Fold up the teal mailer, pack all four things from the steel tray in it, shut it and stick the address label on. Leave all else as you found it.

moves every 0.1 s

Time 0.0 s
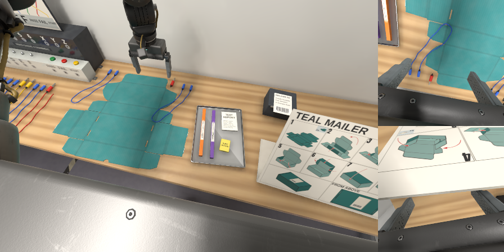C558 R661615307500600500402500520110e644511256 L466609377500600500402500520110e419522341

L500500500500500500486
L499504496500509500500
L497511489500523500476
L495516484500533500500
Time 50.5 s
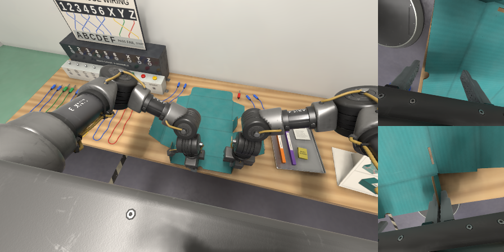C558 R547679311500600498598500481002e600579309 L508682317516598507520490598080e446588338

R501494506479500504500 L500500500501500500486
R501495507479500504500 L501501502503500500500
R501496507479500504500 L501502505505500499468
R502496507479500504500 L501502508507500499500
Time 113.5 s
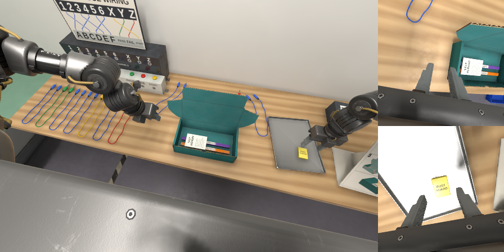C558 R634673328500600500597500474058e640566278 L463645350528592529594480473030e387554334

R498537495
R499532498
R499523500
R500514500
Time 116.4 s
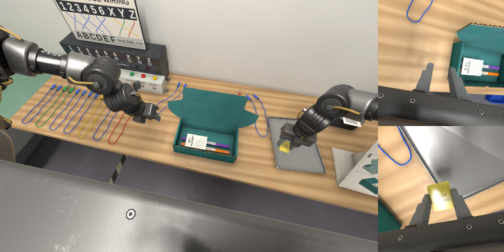C558 R600667327501600500591500459039e635567285 L463646350528592528594480473030e388555334

R435490501499508501500e472503529
R436490501500508500500e468504530
R435489501500509500500e464502531
R435489501500509500500e458494534
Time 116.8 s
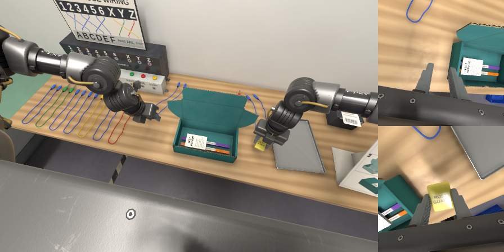C558 R573662328500600500585500448039e622568298 L463645350528592529594480473030e388555334

R436489501500509500500e453491534
R436490501500508500500e449486533
R436490504500508500500e447487529
R439491508500508500500
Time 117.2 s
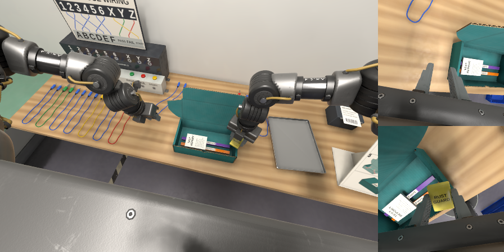C558 R550658329501600500580500439039e601563312 L463645350528592529594480473030e388554334

R449503512500507501500
R461517514500506501500
R480531510
R494539505
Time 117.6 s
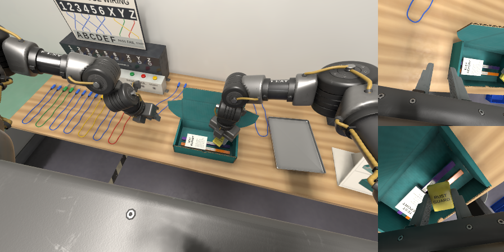C558 R533666334500600500574499433039e585569316 L463645350528592529594480473030e388555334

R501542502
R502542501
R502532500
R501520500500500499510
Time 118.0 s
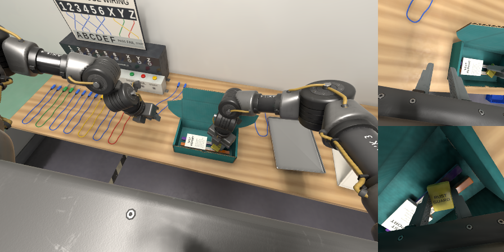C558 R533681335500600500574500433039e581580314 L463645350528592529594480473030e388555334

R501508500
hold
hold
R500500500
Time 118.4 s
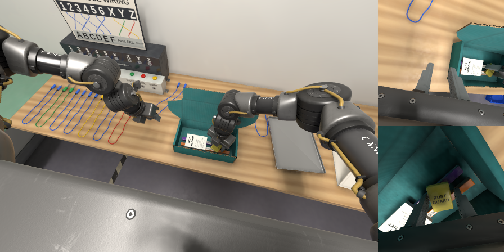C558 R533683335501600500574499433049e580581314 L463645350528592529594480473030e388555334

hold
hold
hold
R500481500
R500462500
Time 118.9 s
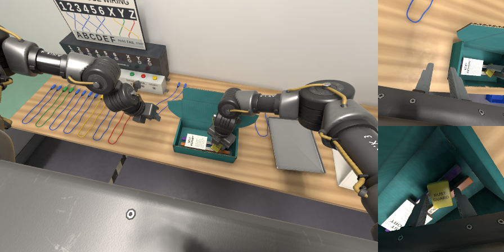C558 R533680335501600500574499433049e581580314 L463645350528592528594480473030e388555334

R500452500
R500453498
R499453494e508461506
R498458490e504456506
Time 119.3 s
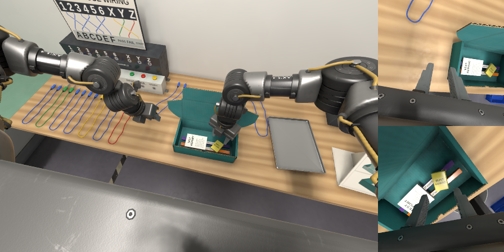C558 R533658333500600500574500433049e585567317 L463645350528592528594480473030e388554334

R499474492e500469504
R499490496
R500499499
hold
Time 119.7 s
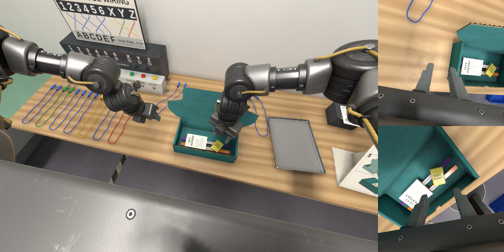C558 R533654332501600500574499433049e585559318 L463645350528592529594480473030e388554334

B499500500
B491500502
B478500507
L499498497500500500500 B468500510
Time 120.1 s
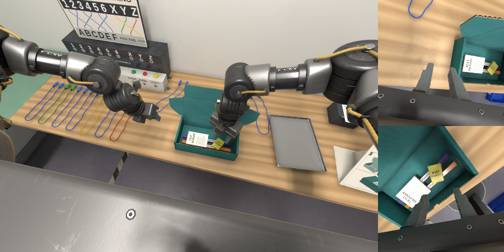C558 R532654331501600499574499433049e585558317 L463646350527592528594480473030e388554334

R499497494501500500500 B470500509
B482500505
R501501502
L503505508
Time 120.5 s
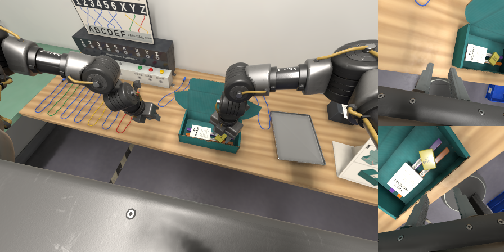C558 R533653333501600501574500433049e585559319 L464645351528592529594480473030e388554336

hold
hold
hold
hold
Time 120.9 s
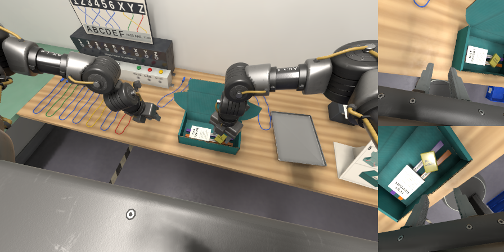C558 R533654332501600500574499433049e585559318 L463645350528592528594480473030e388554334

hold
hold
hold
hold
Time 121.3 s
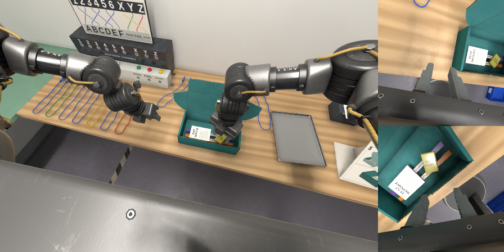C558 R532654331501600500574499433049e585559317 L463646350528592528594480473030e388554333

R523493502505488501500 L504495513504516498500
R546487507510477503494 L508491528509533495505
R560485511512471504500 L511490537511541494500
R560486511511471504489 L514490536511541494510e494498496
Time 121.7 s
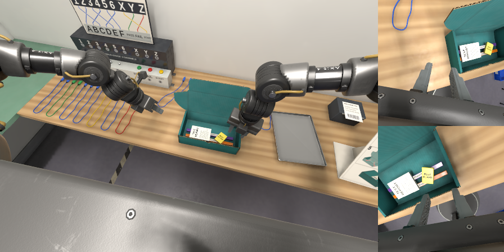C558 R548650335496599511589508455043e603554312 L466643360542588523577480439035e383556331

R559486511511471504500 L515490534511541494500
R556485510512470504500e565489455 L516490531511541493500
R551485511513469504500e557491453 L517490528511541493500
R545486513513466504500e548496454 L518491527511541494500
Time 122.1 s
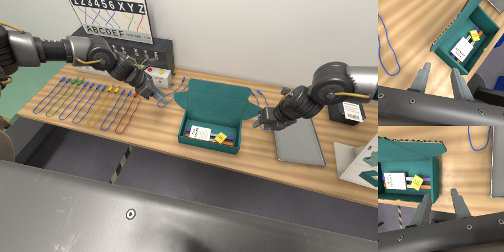C558 R573643340481595524598518505038e629550294 L474639374560580503520489403040e388554334

R534488517514464505500e536500461 L518491527511540494500
R521491520515462505503e523502473 L517493525510538494500
R509493522516462505500e512503486 L511495516506524496500
R502492523516462505500 L504497507503510498500
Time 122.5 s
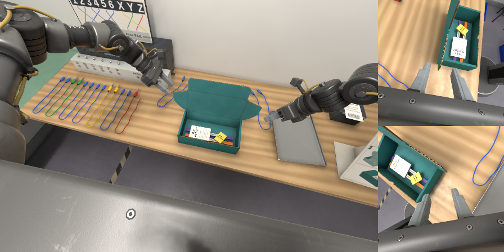C558 R580639348460587528579518559041e639550282 L479636383563577485477500403040e404552341

R497492521515463505500
R495493519515463505500
R496494521516462505500
R497496520515464505500
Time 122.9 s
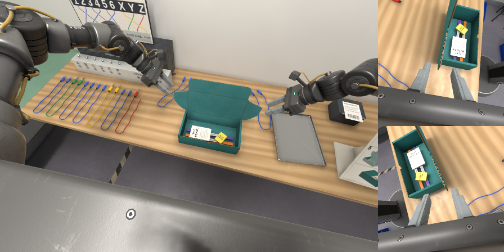C558 R580636357441579519537505593041e636551286 L479636383563576485476501403040e405552342

R498497513509477503500
R499499505504491501500
hold
hold
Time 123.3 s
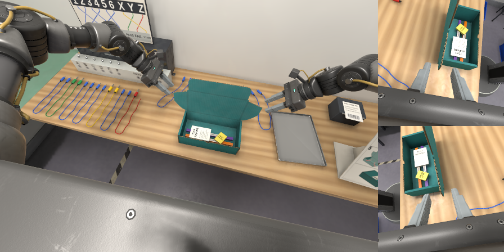C558 R579636359437576515523500597041e633551290 L479636382563576485477500403040e405552342

hold
hold
hold
R499501500
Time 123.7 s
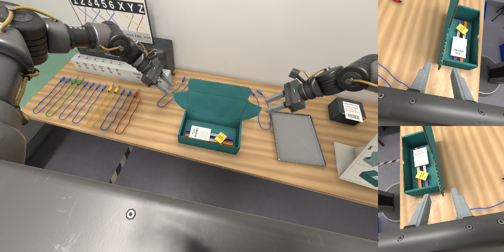C558 R579636359437576515523500597041e632551290 L479636382563576485477500403040e405552342

hold
hold
hold
hold
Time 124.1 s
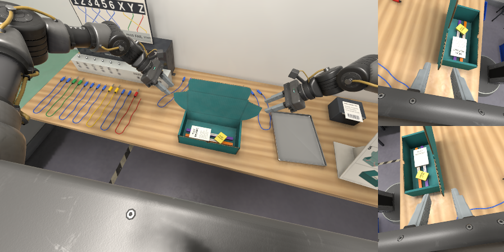C558 R579636359437576515523499597041e632552290 L479636383563576485477501403040e405552342

R492510502 L509511496500499500500
R483520503500499500493 L517521493500499500494
R479526503 L521526491499499501500
R481523505500499500500 L519524493
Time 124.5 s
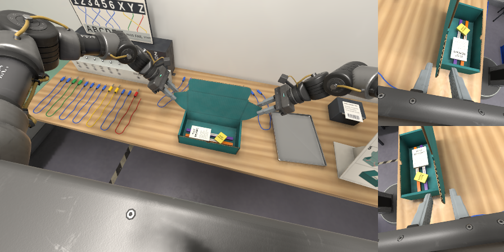C558 R574643360437576515522500598034e629556294 L485643380563577485478500403034e408557343

R488515502 L512516495500499500500
L504505498
hold
R500499499500500500466 L500499499500500500466
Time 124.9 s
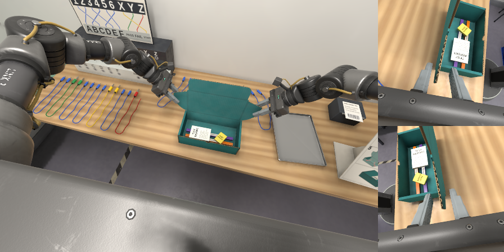C558 R571647360437576514522500598034e627559295 L488647379563577486478500402034e410560343

hold
L500500500
hold
hold
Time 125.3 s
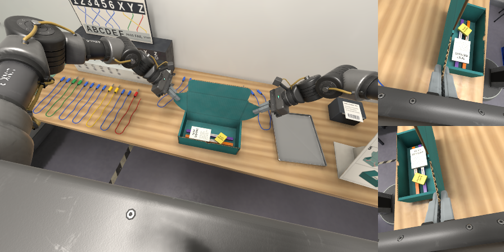C558 R571647360437576514522500598003e627559295 L488647379563577486478500402002e410559343

hold
hold
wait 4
R500498499 L499499499
hold
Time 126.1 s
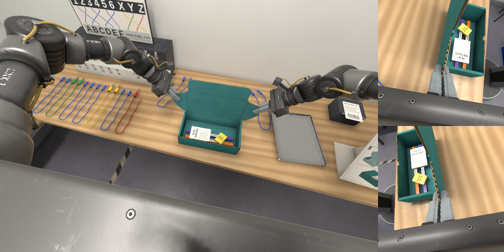C558 R571647360437577514522500598002e627559295 L488647379563577486478500402002e410559343

hold
hold
R499499496500511500500 L499501496500489500500
R497500493500522500500 L499501492500478500500
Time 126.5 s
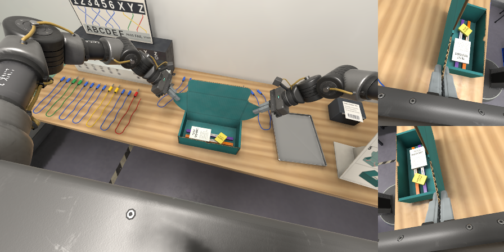C558 R570647360438577517527500596002e628559293 L488647378563577489484500401002e407560342

R495499488500532500500e526507472 L500500487500468500500
R492498487500537501500e521508475 L501500485500463500500
R490499489500541501500e513509483 L504500485500459500500
R489499491500541501500 L506500486499459500500
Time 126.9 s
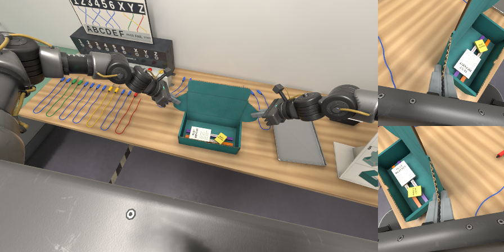C558 R568647356455577546571499571002e637562284 L488647374560577522534501406002e395564337

R488500492500541501500 L508501488499459500500e512510504
R488501494499539500500 L509502489499461500500e529508511
R488501497499536500500 L509502491499464500500
R489501499500532500500e462514533 L509502494500468500500e550510514
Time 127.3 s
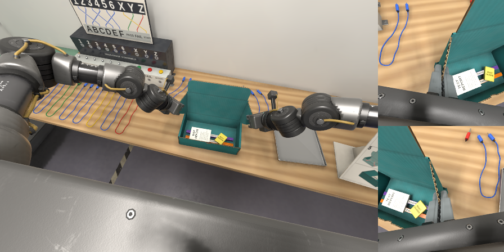C558 R563646352487577563598500521002e629566292 L491647368539577551580500440002e404568340

R490501500500529500500e455520533 L509501496500470501500e560509514
R490501501500527500500 L509501497500472501500
R492500502500521500500e448502533 L508501498501478500500e556511506
R496499502 L504501500501490500500e526509501
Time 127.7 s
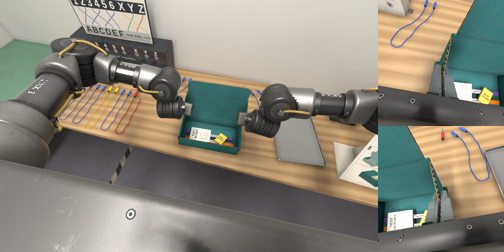C558 R559647352511576563598500482002e609571306 L494647367516577562597500475002e428572344

R501500500500496499500 L499501501500504500500e488505498
R505500499499484500500 L495502502500516500500e457501493
R508501499499478500500 L493502503500522500500
R510500500499474500500 L491502504499526500500
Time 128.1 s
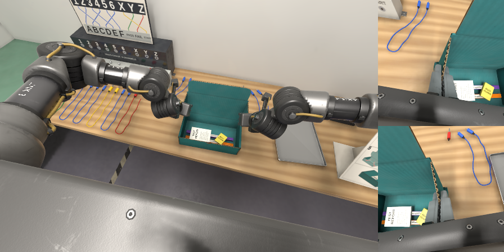C558 R561647353500576565600500500002e621571299 L493647368527576559591500458002e415573342

R511501501499469500500 L490502506499531500500
R512500503500466500522 L490501508500534500522
R510500504500469500500 L491501508500531500500
R510496502500474500529 L491498506500525500530
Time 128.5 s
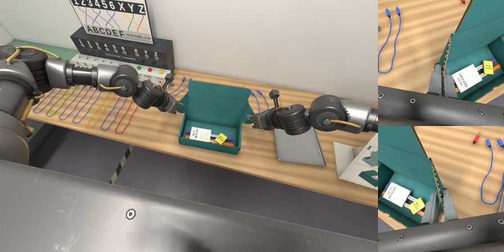C558 R565646354472576558590500544018e636569284 L490647370550577540562500422006e396570336

R517479489500482500500 L480479498500517500500
R524463477500488501500e527469469 L470461490500512499500
R522471485501483502500 L475470495501517497500
R515493502502474504500 L488492508501526495500
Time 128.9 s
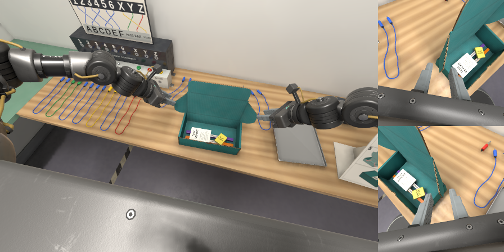C558 R573636348458575550576500565032e645560274 L481636369560575527542500409032e383562331

R512508517503470505500 L495508521500531495500
R512514523503468505505 L498513527500532494505e521499513
R512514522503468505500 L499514524500531494500
R509512517503471505512 L499511519501529494512
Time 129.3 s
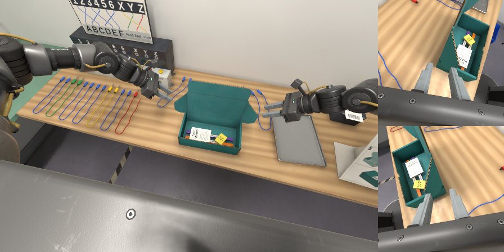C558 R578640355434570528540501592037e640561279 L479641377571570498498498400036e391563334

R498510512502480504500 L507509510501520496500
R488511509501490502500 L514510504501510498500
R489508505 L512508501500504499500
R496503502500499500500
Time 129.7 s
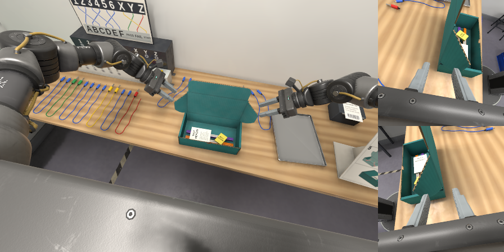C558 R576645360427567516522500598044e631565290 L483645381572567484478500402044e404565340

L500500500
hold
R498500499500500500510 L501500498500499500510
R487502499 L508501491
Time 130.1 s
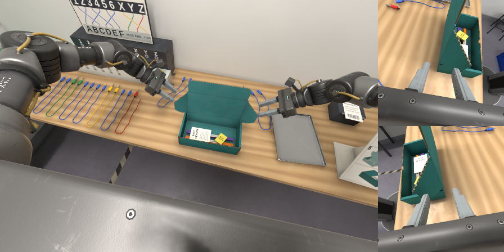C558 R576644360427567516521500598044e631564291 L483645381573567484478500402044e404565340

R476503498500499500513 L515503484500498500516
R472502497 L519502483
R474500497 L520500486
R475500498 L522499489
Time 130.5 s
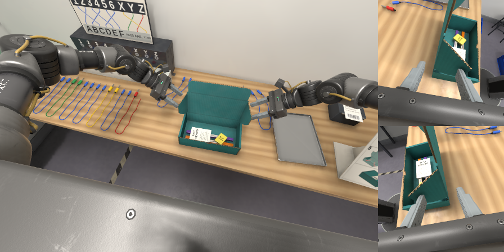C558 R565645359427567515520500598060e629566292 L490645374573567485480500402060e403567340

R476500500500500500488 L524500490500500500488
R477500502 L523500492
R478500503500500500473 L521500495500500500471
R482500506 L518500498
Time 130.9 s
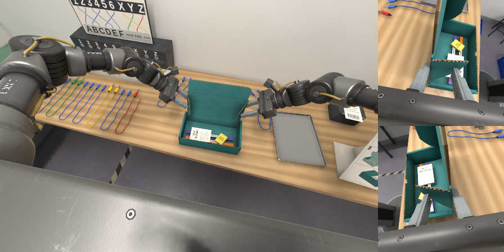C558 R556646360427567515520500598034e626567295 L499645371573567485480500402034e407568341

R484499508500500500466 L517500501500500500466
R489500509 L515500503
R492500508 L512500504
hold
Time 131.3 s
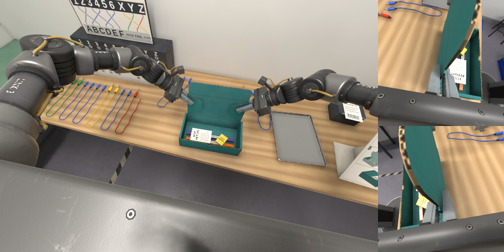C558 R553645363428567514520501598008e622567298 L503645373572568485480500402006e412568342

L509500500
hold
R493500502501501501521 L508500498500500499522
R494500499 L506500496
